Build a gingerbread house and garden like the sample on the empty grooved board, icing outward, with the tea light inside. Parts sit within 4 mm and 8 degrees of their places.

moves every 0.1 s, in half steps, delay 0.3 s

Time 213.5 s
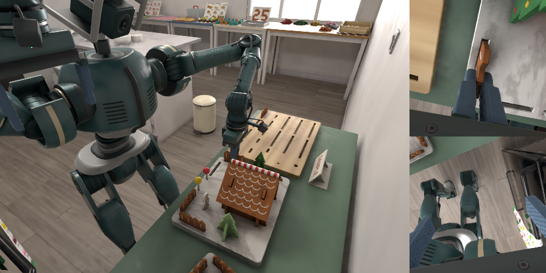C534 R434550341500600500434500425110e369527320 L525634412501600501451501413007e544556479

L500512500
hold
hold
L500502500500500500510
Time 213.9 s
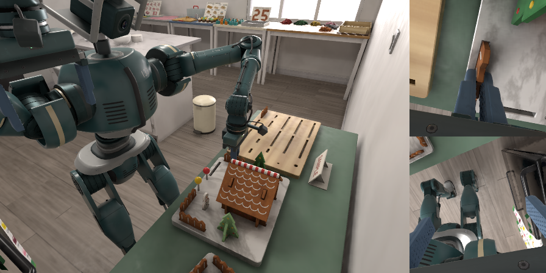C534 R434550341500600500434500425110e369527320 L526636412501600501451501413007e544557479

hold
hold
hold
hold
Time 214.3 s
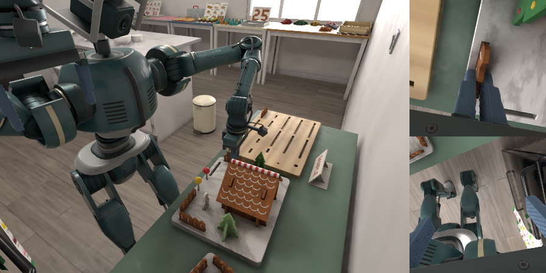C534 R434550341500600500434500425110e369527320 L526637412500600501451501413009e545557479

hold
L500482500500500498508
L500460502
L507442513
L517436530
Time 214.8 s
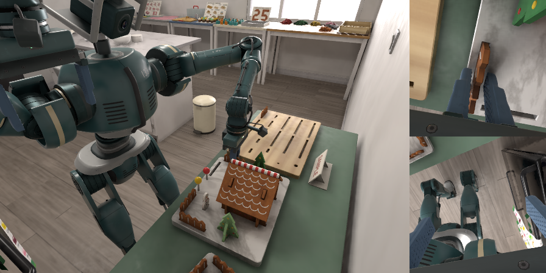C534 R434550341500600500434500425110e369527320 L526637412500600501451501413017e545557479

L534446563500510500500
L550462595502524500500e461516615
L560480612502542500500
L562490614502558500500
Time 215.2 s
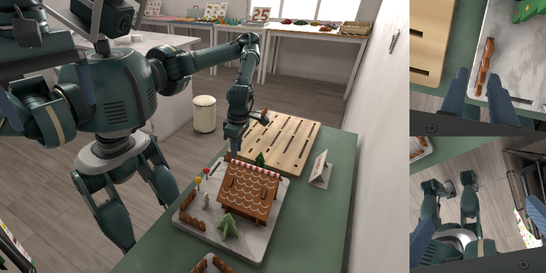C534 R434550341500600500434500425110e369527320 L527627415501600501451501413025e543554485

L564496616502568500500
L564498614502572500500
L562500612502574500500
L562502612502574500500
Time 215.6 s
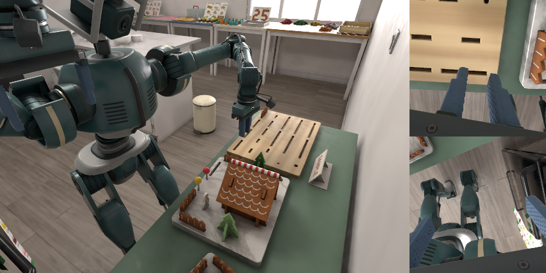C534 R434550341500600500434500425110e369527320 L538621436501600500429501430025e533562510

L562502612502574500500
L562502610502572500500e451540532
L560504610502572500500e460534522
L560504610502572500500e468524517
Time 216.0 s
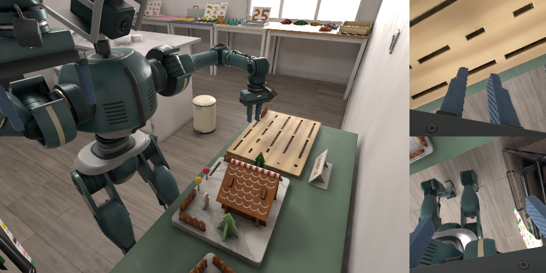C534 R434550341500600500434500425110e369527320 L550621459501600498403500474025e518575526

L558508610502566500500e477514512
L558510608502556500500e485510507
L551516597502538498500
L541522582502520498500
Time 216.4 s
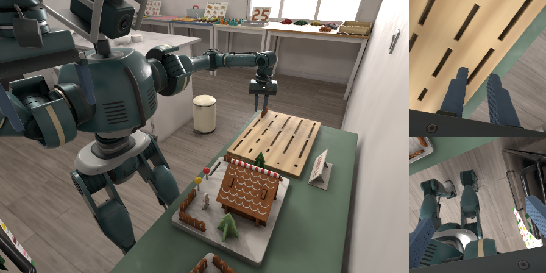C534 R434550341500600500434500425110e369527320 L562622481499600497403500525025e509582532

L527532553502508498500
L514536525
L505526507
L502510502502500500500
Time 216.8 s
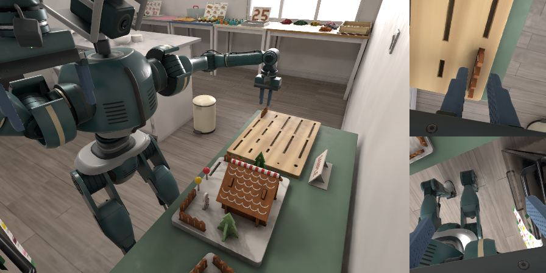C534 R434550341500600500434500425110e369527320 L572625501499600497415501552025e506583533

hold
hold
L500528500
L500552500e498508500
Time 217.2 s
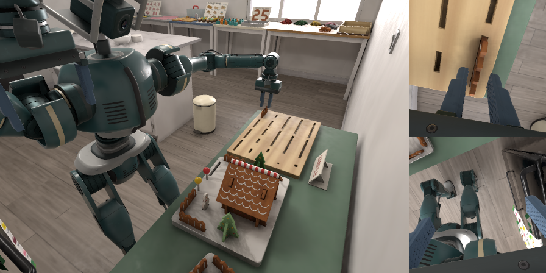C534 R434550341500600500434500425110e369527320 L574630504499600498415501553025e506583533

L500548500
L500524500
hold
hold
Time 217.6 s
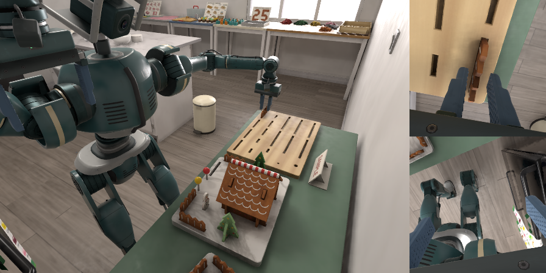C534 R434550341500600500434500425110e369527320 L574636504499600498415500553025e505583533

L500500500500502500500
hold
hold
L500500500500500500476
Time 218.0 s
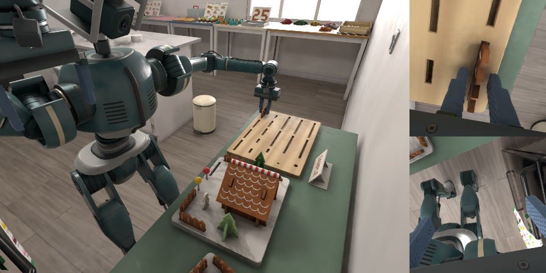C534 R434550341500600500434500425110e369527320 L574639504499600498415500553025e505584533

hold
L500500498
hold
hold
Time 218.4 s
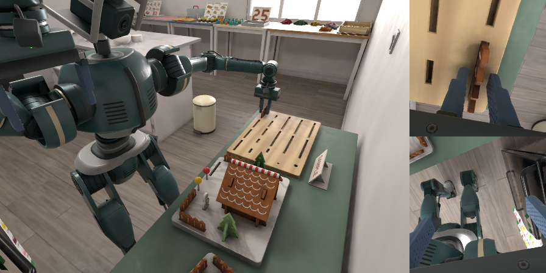C534 R434550341500600500434500425110e369527320 L574639504499600498416500554020e505584533

hold
L500496500
L500482502
L498468498
L484460478
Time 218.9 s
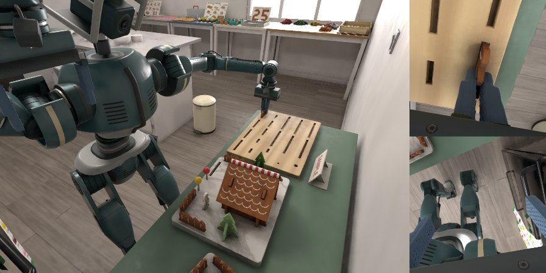C534 R434550341500600500434500425110e369527320 L574639504499600498416500554007e505583533

L470460455
L454468433502498500500e496504502
L443476418500498500500e500508498
L438482410
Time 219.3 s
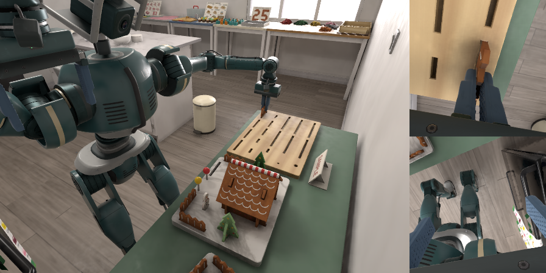C534 R434550341500600500434500425110e369527320 L572633502499600498416500554007e505583534

L438488406
L438492406500498500500
L436492406e532484483
L436492406498498502500e538480479
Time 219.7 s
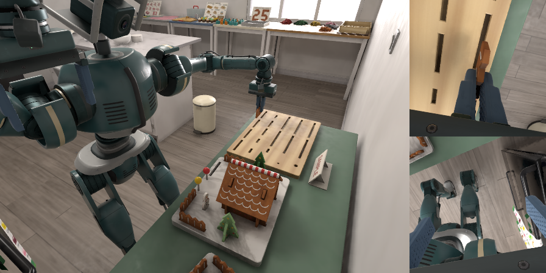C534 R434550341500600500434500425110e369527320 L560627484500600499415500553007e506583533

L436494406498498502500e547472472
L436496406
L437494404498498500500
L437494404
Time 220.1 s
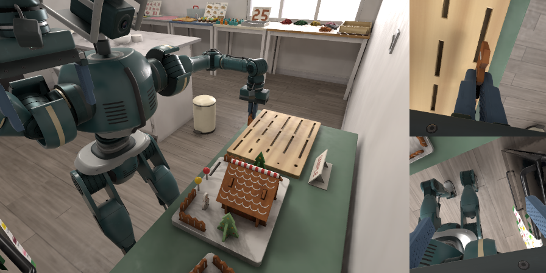C534 R434550341500600500434500425110e369527320 L549625467500600500415500552007e511580531

L436494406498498502500
L436494406e568432414
L437494404498498502500
L437496404
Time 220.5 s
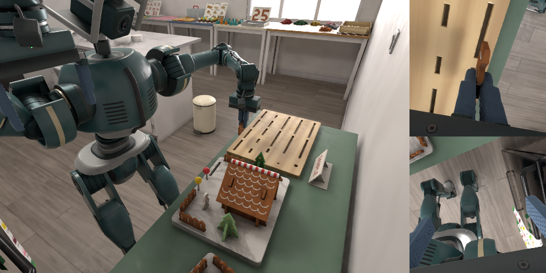C534 R434550341500600500434500425110e369527320 L536624448500600500414500551007e523571522

L435502404
L437506404498498500500e539450365
L438512406e527460362
L445522419e517478379
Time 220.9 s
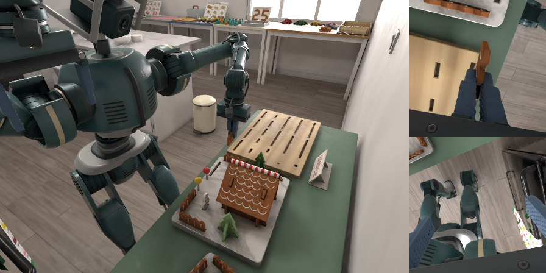C534 R434550341500600500434500425110e369527320 L523623429500600500413500550007e537557501

L456534434e510498396
L476540460498500502500e506510436
L492540481
L498526496
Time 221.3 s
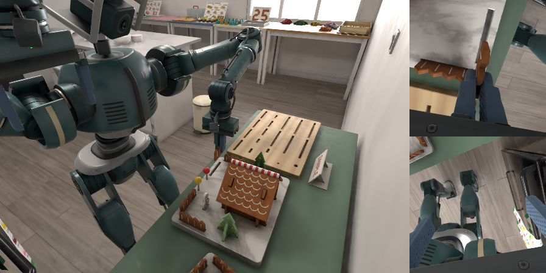C534 R434550341500600500434500425110e369527320 L511625411501600500413500549007e543549474

hold
hold
hold
L502502498
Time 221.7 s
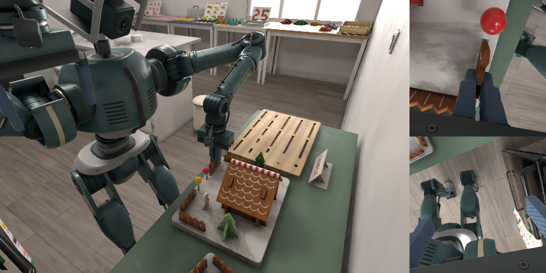C534 R434550341500600500434500425110e369527320 L508633405500600500413500549007e544552465

L502504498
L500508500
L500510500
L500512500
L500512500500500502500
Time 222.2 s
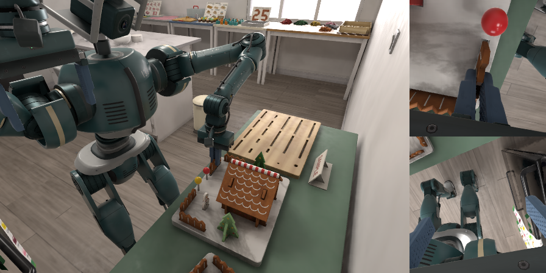C534 R434550341500600500434500425110e369527320 L508633405500600499413500549007e544552465

L500512500
L500512500
hold
hold
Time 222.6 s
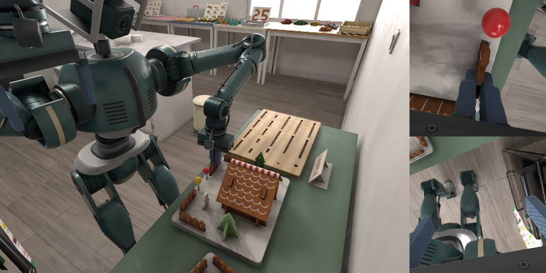C534 R434550341500600500434500425110e369527320 L508636405499600500413500549007e545553464

hold
hold
L500502500500500500510
hold
hold
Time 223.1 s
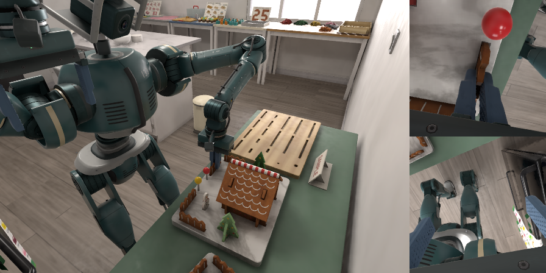C534 R434550341500600500434500425110e369527320 L508637405499600500413500549007e545554464

hold
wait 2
L500482500500500500540
L500460500500500500540
L500438500500500500540
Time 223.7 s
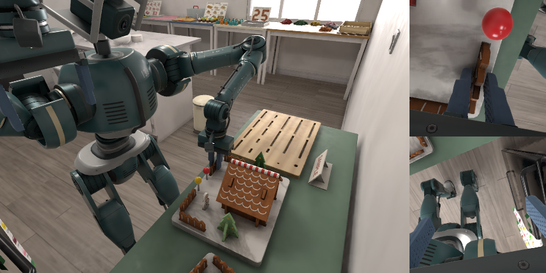C534 R434550341500600500434500425110e369527320 L508637405499600500413500548017e545554464

L500424500500496500532e490462521
L496410498500480500500e484450519
L492402495500460500500e481446514
L491408493500442500500
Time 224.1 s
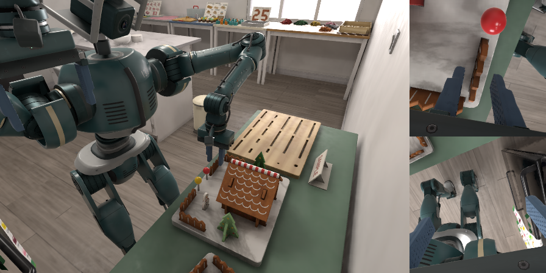C534 R434550341500600500434500425110e369527320 L508630405499600500413500549037e544551466

L491418493500432500500
L490424495502430500500
L489422493502430500500e478452504
L489422493500430500500e472448503
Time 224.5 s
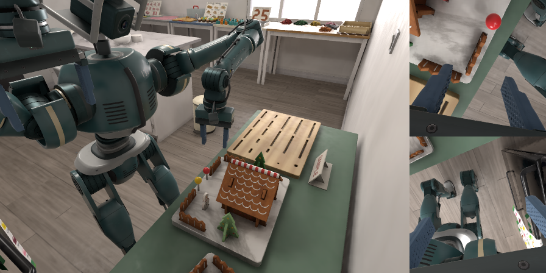C534 R434550341500600500434500425110e369527320 L506611405499600499403500525060e541541470

L489422491500430500500e470450503
L489424491500438500500e472456501
L489426491500450500500e472460499
L489440491500470500500
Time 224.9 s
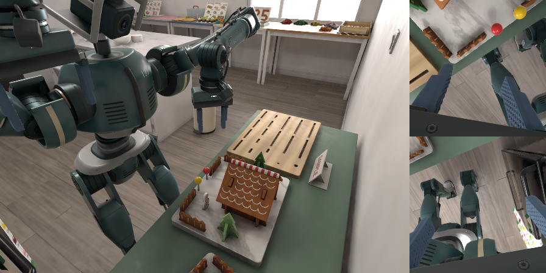C534 R434550341500600500434500425110e369527320 L504594403500600499403500475060e536531471

L491458493
L496480496
L500494498500500500500
hold
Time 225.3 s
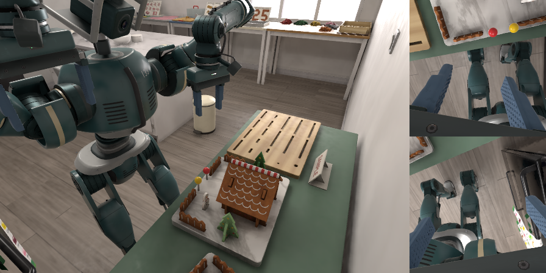C534 R434550341500600500434500425110e369527320 L502579402500600499418499443060e530523471

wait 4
L500502500
hold
hold
hold
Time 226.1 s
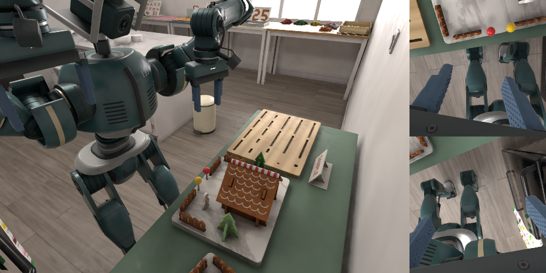C534 R434550341500600500434500425110e369527320 L501577401500600499419500442060e529522470

L500510496500500500480
L499522492
L499542488500496500500
L497560486500490500500
L497574484500480500500e507508472
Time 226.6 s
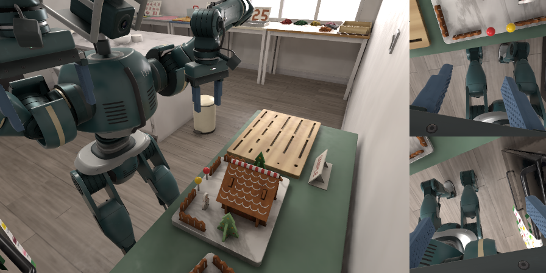C534 R434550341500600500434500425110e369527320 L501578401500600499419500442059e530522470

L498580482500472500500e503506468
L498582482500466500500e505508464
L498582482498466500500e506512460
L497582484498466500500e506514458
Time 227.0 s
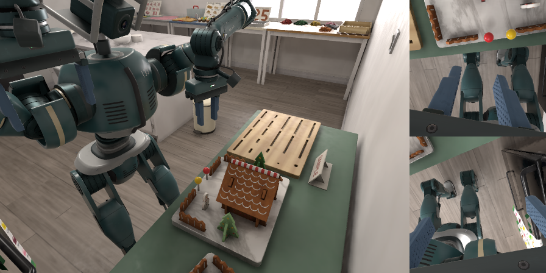C534 R434550341500600500434500425110e369527320 L501589398500600500423500436040e531524465

L497582486500468500500e506516458
L499576488500476500500e506518460
L499568492498486500500e505520464
L498556496e505518472
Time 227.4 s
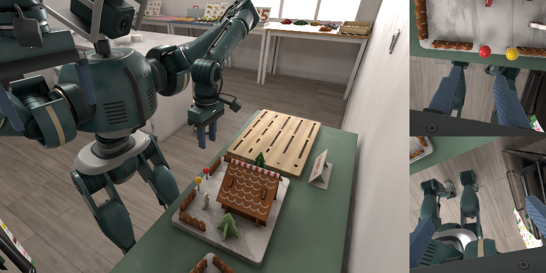C534 R434550341500600500434500425110e369527320 L500606394500600500441500419040e532526456

L498542498
L500522500
L500506500
hold
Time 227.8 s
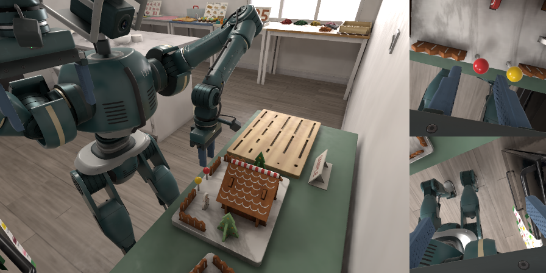C534 R434550341500600500434500425110e369527320 L500621392500600500452500412040e533530449

hold
hold
L500518500500500502500
L500536500
L500534500
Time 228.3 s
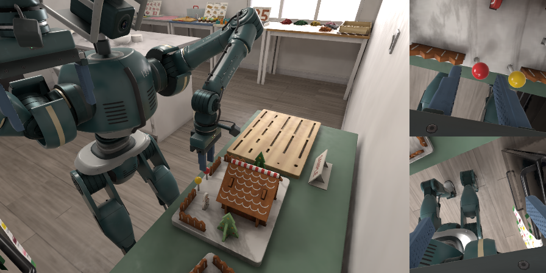C534 R434550341500600500434500425110e369527320 L500624392500600499452500413040e534532447

L500520500
hold
hold
hold
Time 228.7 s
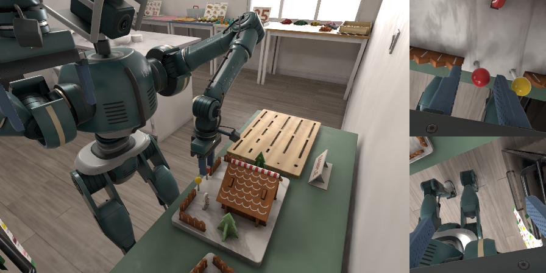C534 R434550341500600500434500425110e369527320 L500629392499600499452499413040e535534445

hold
L500500500500500500482
hold
hold
L500500502
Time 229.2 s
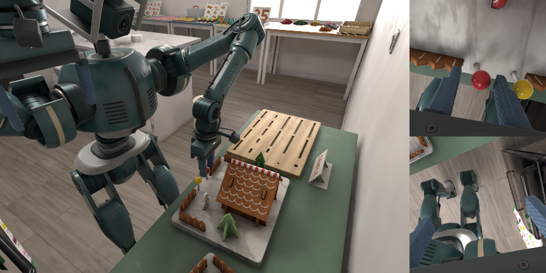C534 R434550341500600500434500425110e369527320 L500630392499600499452499412040e535535445

L500500502502500500497
L502500502
hold
L502500502500500500496
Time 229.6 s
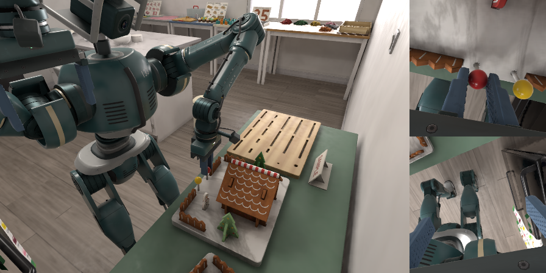C534 R434550341500600500434500425110e369527320 L500630392499600499452499412023e535535445

L500500502500500500509
L500500502500500500490
L500500500500500500497
hold
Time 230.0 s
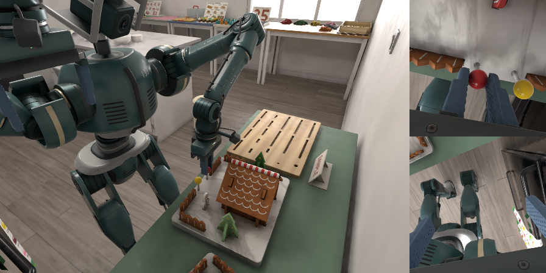C534 R434550341500600500434500425110e369527320 L500630392499600500452499413022e535535445

hold
L500500500500500498490
L500500500500500498497
L500500500500500500490
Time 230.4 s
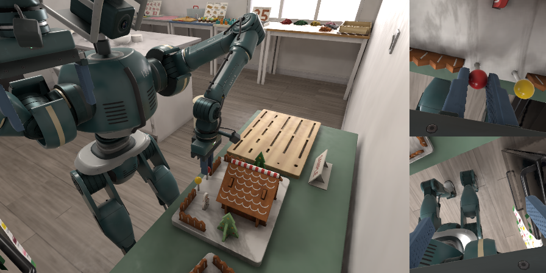C534 R434550341500600500434500425110e369527320 L500630392499600499452499413022e535535445

hold
L502500500500500500490
L500500500500500500511
hold
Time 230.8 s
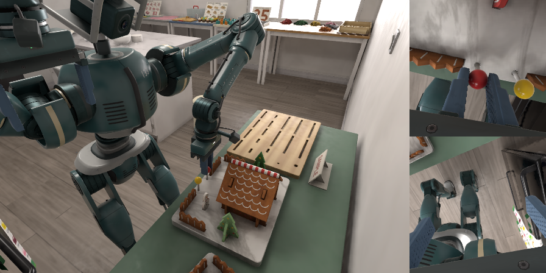C534 R434550341500600500434500425110e369527320 L500630392500600499452499412022e535535445

hold
hold
hold
hold
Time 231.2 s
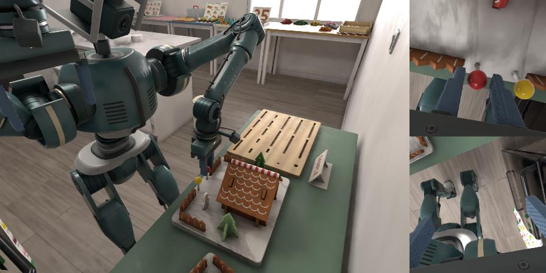C534 R434550341500600500434500425110e369527320 L500630392499600499452499412032e535535445

L502484500500500500528
L500466500
L498448500e490472521
L496434500
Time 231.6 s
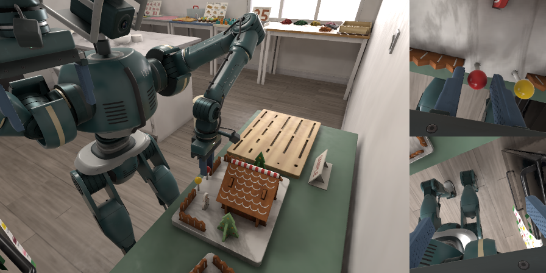C534 R434550341500600500434500425110e369527320 L500630392499600499452499412032e535535445

L492418499
L486406497
L484400497
L480400494e474460520
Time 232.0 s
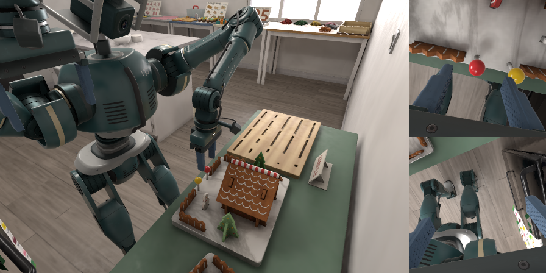C534 R434550341500600500434500425110e369527320 L500620392499600499452499413060e533530450

L478402494
L478404494
L482414494
L484426495502500498500
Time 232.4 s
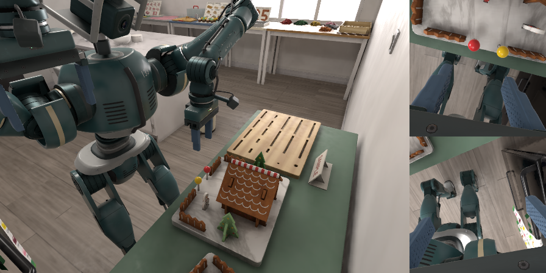C534 R434550341500600500434500425110e369527320 L497600392499600499451499413060e530523456

L486448495e478478500
L488466495500500500500
L492484497
hold
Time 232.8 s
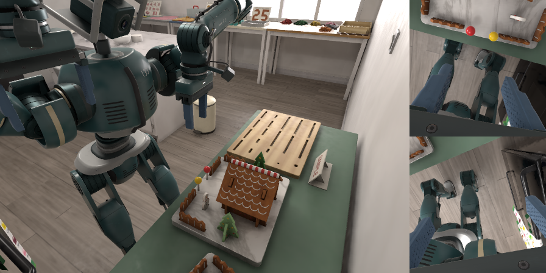C534 R434550341500600500434500425110e369527320 L493581391499600499451499413060e525517457

hold
hold
hold
hold
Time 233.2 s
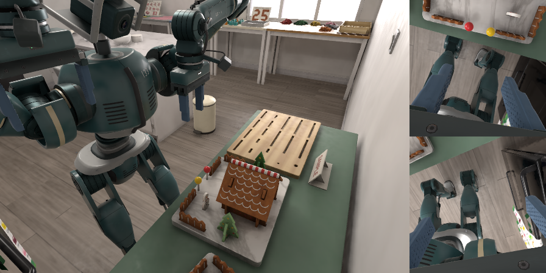C534 R434550341500600500434500425110e369527320 L491577390499600499451499413060e523515457

hold
hold
hold
hold
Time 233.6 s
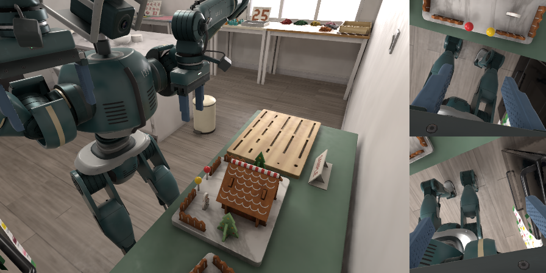C534 R434550341500600500434500425110e369527320 L491577390499600499451499413060e523515457

hold
hold
hold
hold
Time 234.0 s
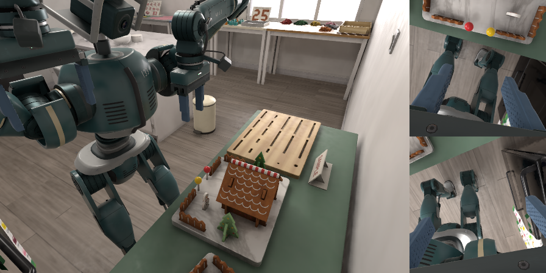C534 R434550341500600500434500425110e369527320 L491577390499600499451499413060e523515457

done
